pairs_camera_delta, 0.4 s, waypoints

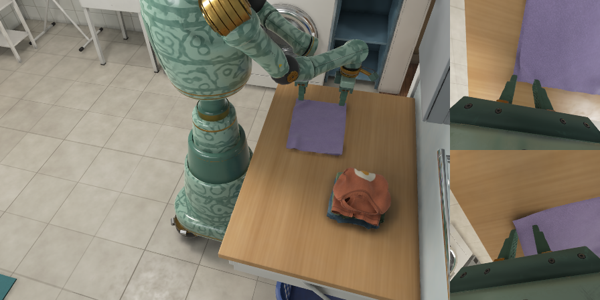R 444 -192 1429, 3 68 74, -28 71 -64, 32. L 298 -217 1461, 9 70 71, -29 70 -66, 33. Base. Camera 1790, -6 -68 -73

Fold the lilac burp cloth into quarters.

R: position x=+1 y=+23 z=+22 rotation rx=-0.1 ry=+1.1 rz=-0.9 | L: position x=+1 y=+24 z=+24 rotation rx=-0.5 ry=-1.0 rz=+1.1 | base forward=+0 left=+0 turn_left=+0.0
